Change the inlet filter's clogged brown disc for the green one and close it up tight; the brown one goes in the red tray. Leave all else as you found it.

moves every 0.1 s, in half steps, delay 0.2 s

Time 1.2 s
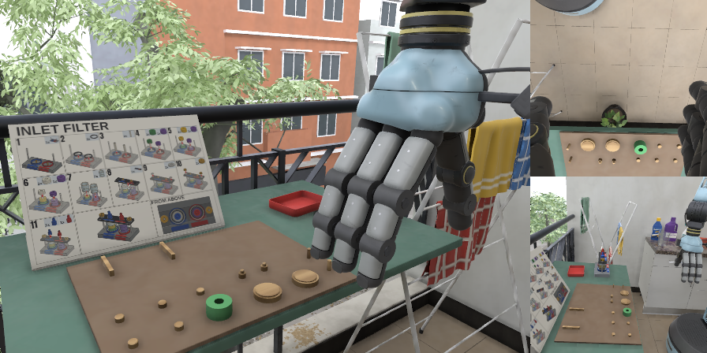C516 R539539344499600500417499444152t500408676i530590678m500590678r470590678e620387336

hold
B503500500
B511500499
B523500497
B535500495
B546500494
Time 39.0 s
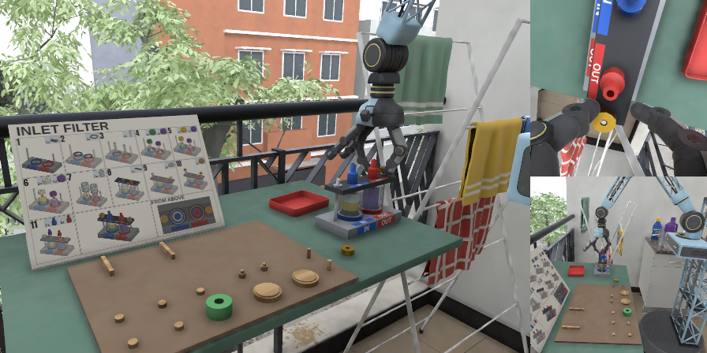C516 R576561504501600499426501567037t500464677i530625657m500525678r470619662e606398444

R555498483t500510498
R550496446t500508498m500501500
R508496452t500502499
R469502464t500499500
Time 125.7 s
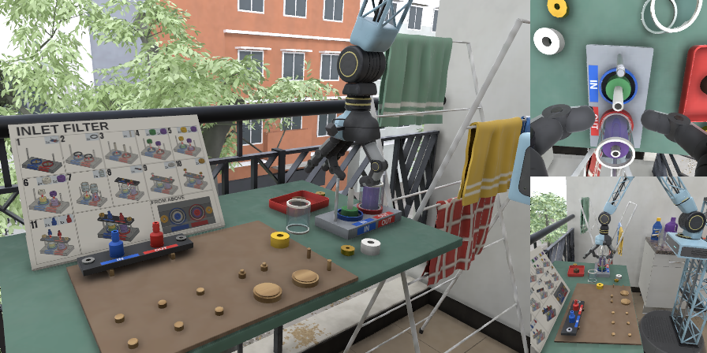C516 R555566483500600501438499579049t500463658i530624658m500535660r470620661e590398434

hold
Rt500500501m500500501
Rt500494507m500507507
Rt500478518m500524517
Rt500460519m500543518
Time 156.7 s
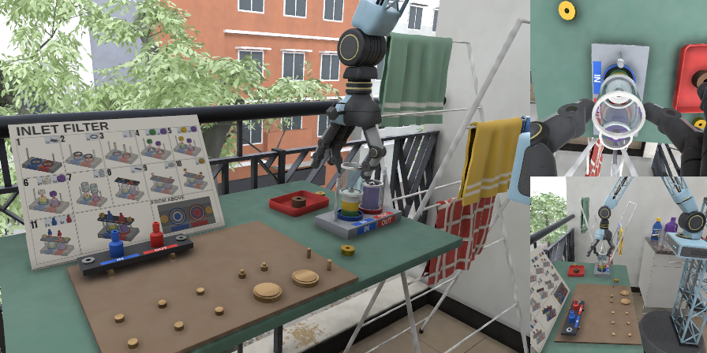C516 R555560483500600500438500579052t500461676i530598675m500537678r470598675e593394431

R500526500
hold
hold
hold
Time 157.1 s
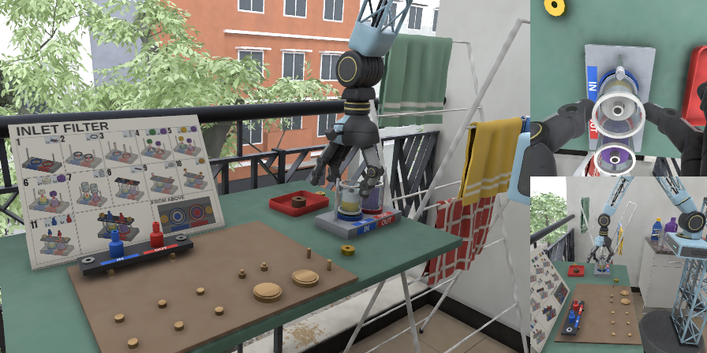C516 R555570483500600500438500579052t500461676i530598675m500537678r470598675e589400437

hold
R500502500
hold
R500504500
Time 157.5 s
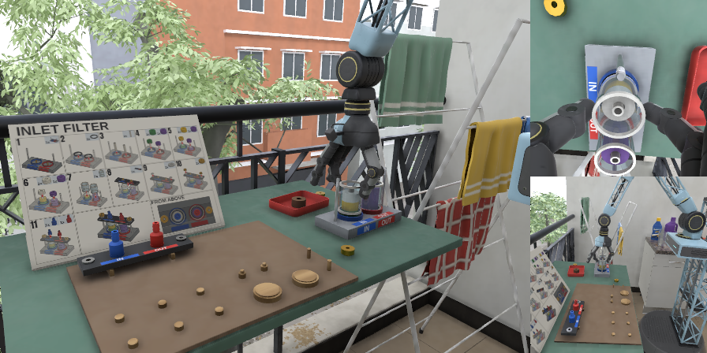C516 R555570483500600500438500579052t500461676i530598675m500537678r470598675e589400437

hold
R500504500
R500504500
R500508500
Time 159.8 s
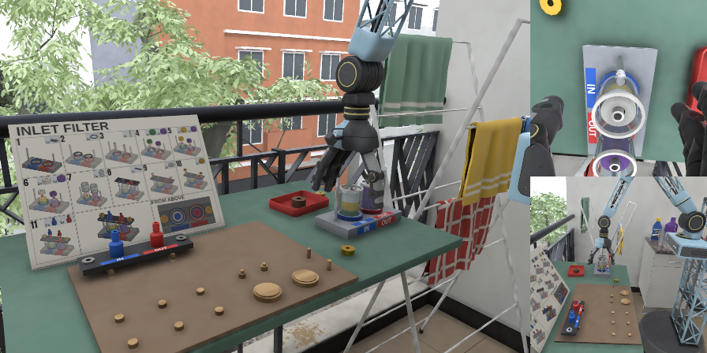C516 R555572483500600500438500579141t500416679i530592678m500580681r470592677e588402438

R502492501t500499498i500497500m500499499r500496500
R502468501t500503499i500493500m500493499r500493500
R500440500t500507499i500491500m500490499r500491500
R500414500t500510500i500490500m500490500r500490500
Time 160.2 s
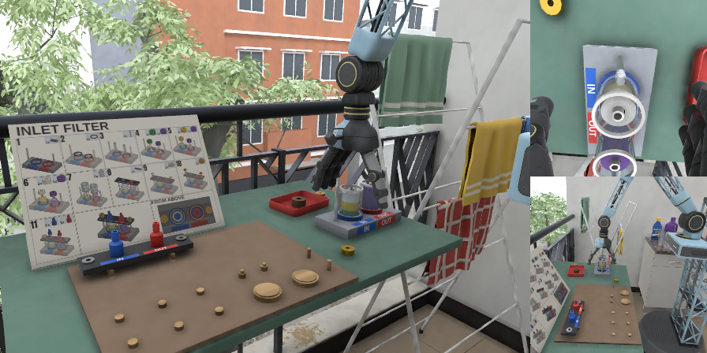C516 R555572483500600500438500579152t500410676i530590678m500589678r470590678e588401438

R497408497t500511500i500490500m500490500r500490500
R487420494t500509500i500489500m500489500r500489500
R471444487t500507500i500489500m500489500r500489500
R446474478t500506500i500489500m500489500r500489500
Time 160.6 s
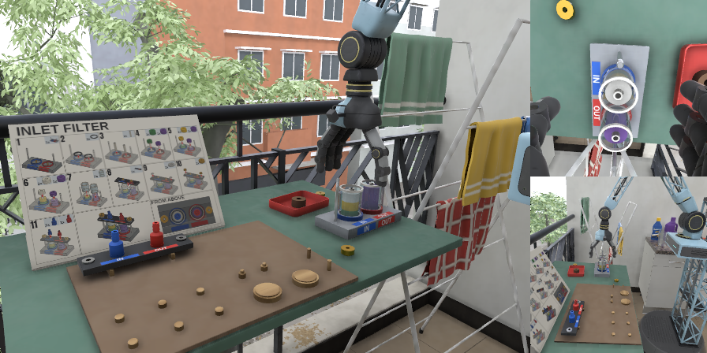C516 R555557483500600501438499579134t500419676i530578678m500576678r470578678e594392430

R424496467t500507500i500489500m500489500r500489500
R406510457498502499500t500507500i500489500m500488500r500489500
R397514452t500508500i500488500m500488500r500488500
R394516451t500509499i500488500m500488500r500488500
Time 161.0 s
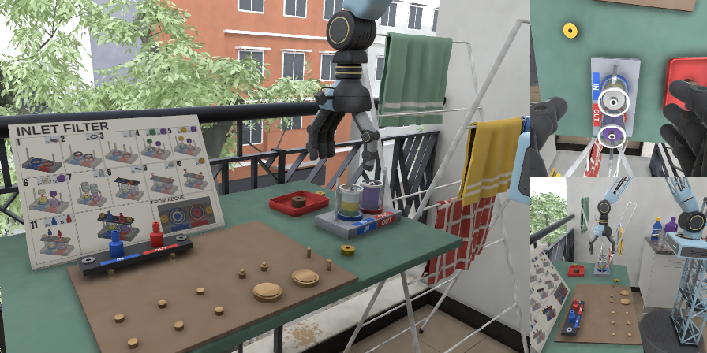C516 R545550479500600500438500579113t500427676i530565678m500563678r470564678e592390424

R392514451t500510499i500488500m500495500r500489500
R392514451502502501500t500510500i500495500m500495500r500495500
R394514451t500510500i500495500m500496500r500496500
R394514449t500511500i500498500
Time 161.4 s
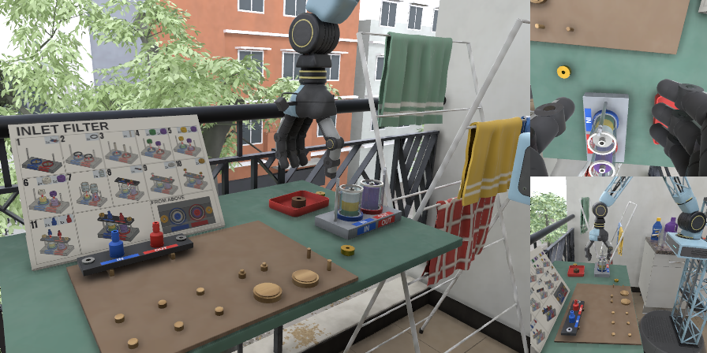C516 R524553469501600499439501579090t500436676i530551678m500550678r470551678e579394420

R394514451499502502500t500499500i500499500m500499500r500499500
R394512451t500502500i500497500m500497500r500496500
R394514451t500502500i500499500m500499500r500499500
R392514451t500505500
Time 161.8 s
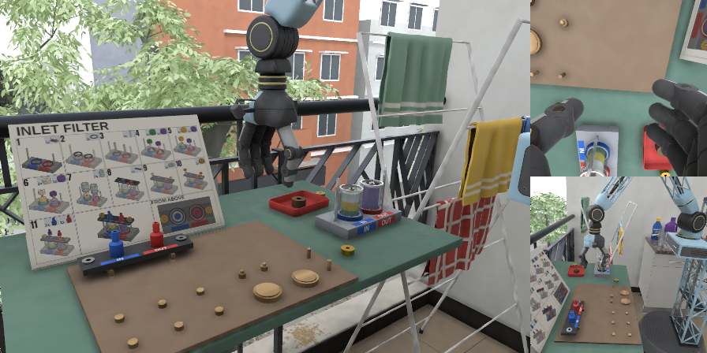C516 R502555459501600500440500580077t500446676i530547678m500547678r470547678e567400415

R392514451t500505500
R394514451502502501500t500501500
R394514451t500505500i500498500m500498500r500497500
R394514451501502502500t500502500i500501500m500501500r500501500
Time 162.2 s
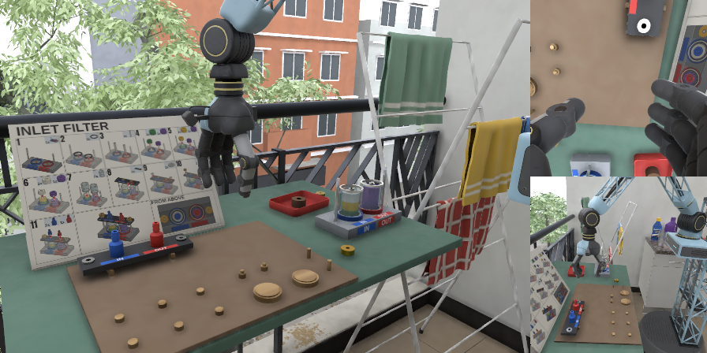C516 R481558449501600500441501580074t500448676i530546678m500546678r470546678e554409410

R394514451
R395514452499502502500t500501500i500501500m500501500r500501500
R399514453
R413516461
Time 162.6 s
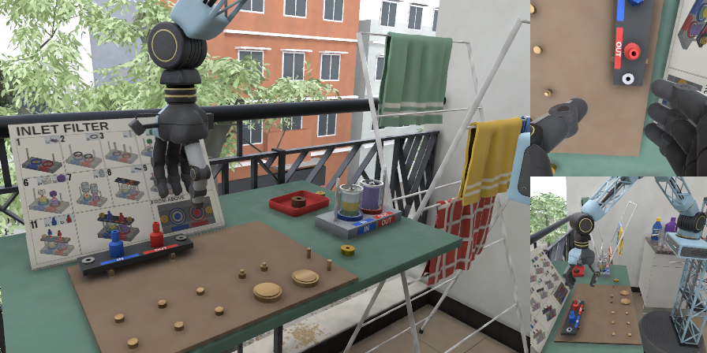C516 R459561439501600500442500581072t500451676i530546678m500546678r470546678e543420404

R434520470
R460528482
R482532490
R494520498
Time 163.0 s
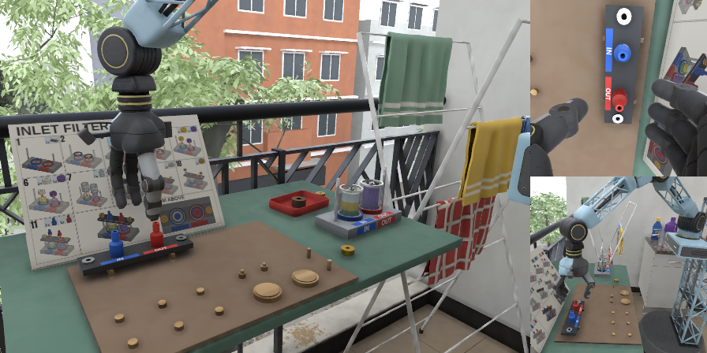C516 R441564431501600500442501582072t500451676i530546678m500546678r470546678e533432400

hold
R500498500
hold
hold
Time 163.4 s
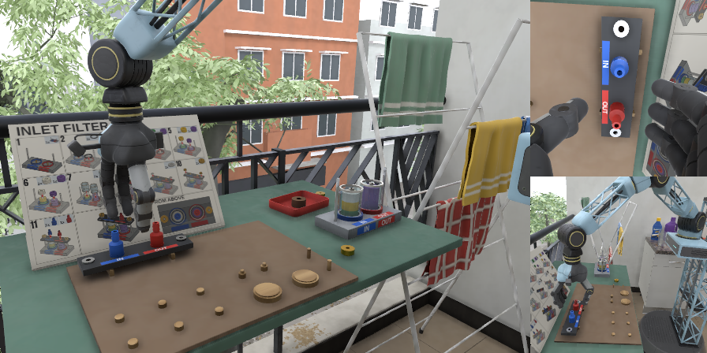C516 R439569429500600500442500582072t500451676i530546678m500546678r470546678e531436400

R500510500
R502528501
R502550499
R501564498
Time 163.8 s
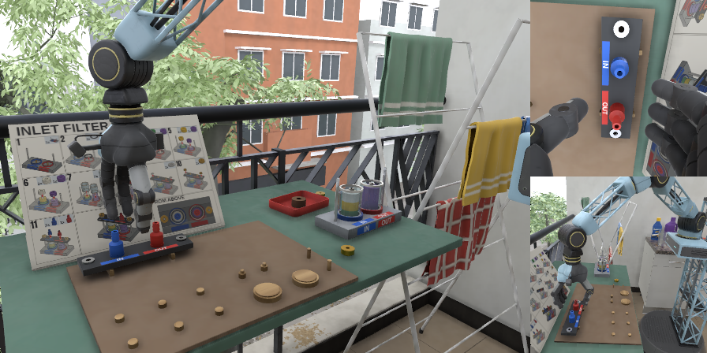C516 R439570429500600500442500582072t500451676i530546678m500546678r470546678e531436400

R501566498
R500556500
R502542501
R502530501
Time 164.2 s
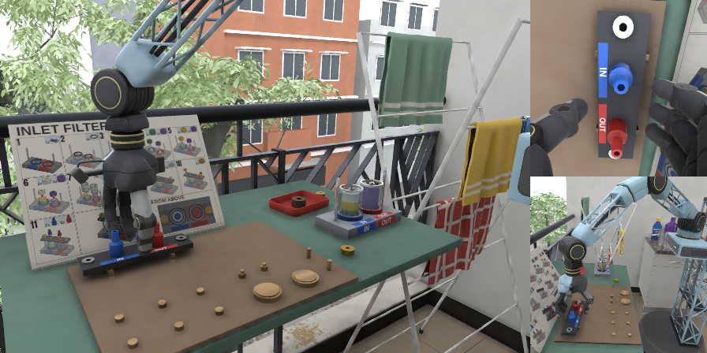C516 R439582429500600500442500582072t500451676i530546678m500546678r470546678e528443401

R502520501
hold
hold
hold
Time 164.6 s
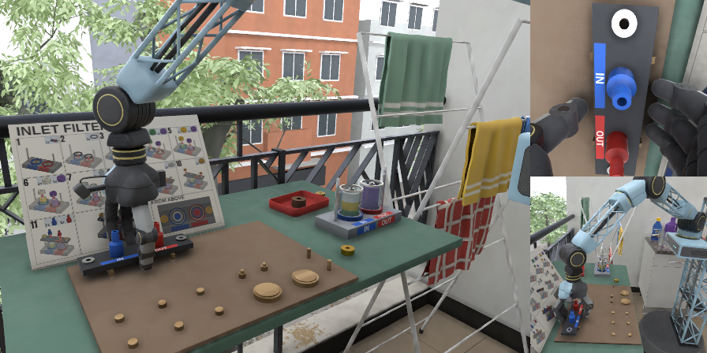C516 R439588429500600500442500582072t500451676i530546678m500546678r470546678e526448401

hold
Rt500502500i500497500m500498500r500498500
Rt500506500i500494500m500494500r500494500
Rt500509500i500491500m500491500r500491500
Rt500512500i500489500m500489500r500489500
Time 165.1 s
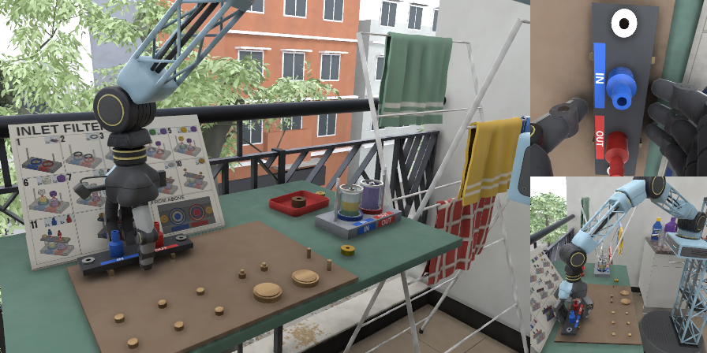C516 R439588429500600500442500582071t500452676i530545678m500545678r470546678e526448401

Rt500512500i500489500m500489500r500489500
Rt500504499i500498500m500499500r500499500
Rt500514496i500494498m500495498r500495498
Rt500525492i500489497m500489497r500489497
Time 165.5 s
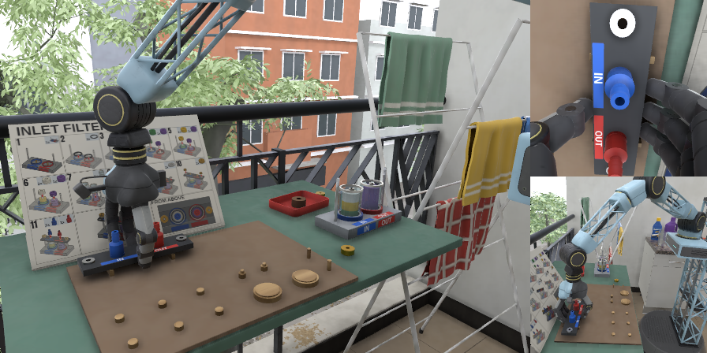C516 R439588429500600500442500582054t500459677i530537679m500537678r470537679e526448401

R500492500t500528491i500486496m500487497r500487497
R500470500t500529491i500483496m500484497r500484497
R503450503r500483496
R518444510
R539454522
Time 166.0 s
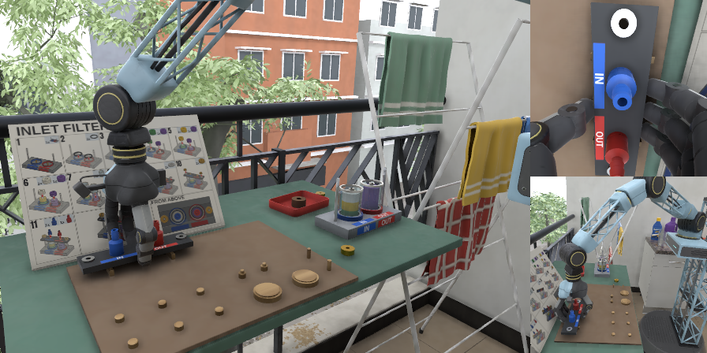C516 R439586429500600500442500582052t500462675i530537678m500537678r470537678e526446401

R562462537
R584468548
R597470552
R598472555500498500500
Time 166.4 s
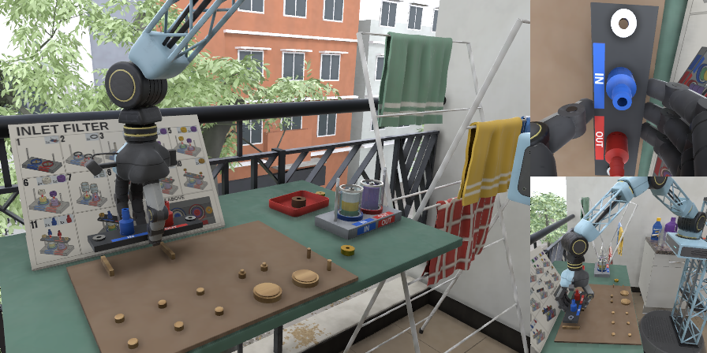C516 R446577433500600500442500582052t500462675i530537678m500537678r470537678e532436403

R598472557
R598472557499498498500
R600470557
R598470555499498498500
